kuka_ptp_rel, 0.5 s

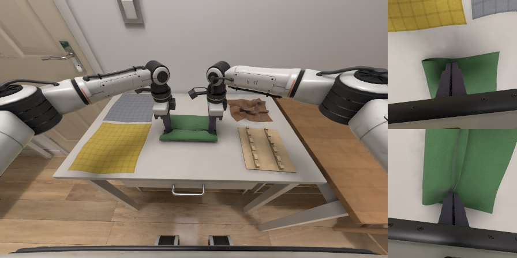R joints 91 15 -100 69 -86 82 -36, 546 -78 817, 0 -1 -100, 100 -1 0, 2. L joints 86 21 -90 72 87 -87 -40, 550 118 817, 0 1 -100, 100 -2 0, 2. Torso joints 293. Base. Head 0 48. Camera 148 0 1260, 67 0 -74, 0 -100 0

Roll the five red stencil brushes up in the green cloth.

R: PTP_REL {A1 -0.08, A2 0.21, A3 -0.09, A4 0.69, A5 -0.14, A6 -0.17, A7 0.49}
R: GRIP(0.9)
L: PTP_REL {A1 -0.13, A2 0.39, A3 -0.02, A4 0.81, A5 -0.11, A6 0.07, A7 0.42}
L: GRIP(0.4)
